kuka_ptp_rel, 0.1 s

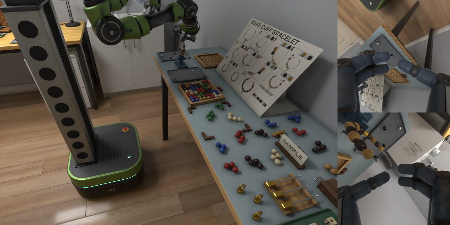R joints -13 8 95 19 -70 -122, 539 32 959, -10 78 -61, -82 29 50, 12, tips 0 -15 130, 12 15 131, -12 14 130. L joints 29 3 109 12 -88 -155, 474 343 961, 0 -50 -87, 71 61 -35, 13, tips 0 15 130, 12 -15 131, -12 -14 131. Torso joints 716. Base. Camera 190 -990 1308, 20 75 -63, 97 -26 0

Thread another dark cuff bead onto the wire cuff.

R: PTP_REL {A1 -1.98, A2 1.35, A3 0.79, A4 -3.74, A5 -2.62, A6 0.46}
R: GRIP(12.1)
L: GRIP(12.2)
